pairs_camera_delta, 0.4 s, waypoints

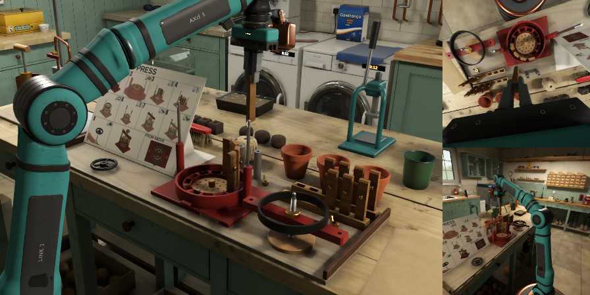R 75 -174 1235, -4 94 35, -75 -26 61, 11. Camera 660, 0 -92 -39

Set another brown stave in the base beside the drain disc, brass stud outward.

position x=-73 y=-25 z=+32 rotation rx=+0.7 ry=+30.7 rz=+12.9 grip=-11
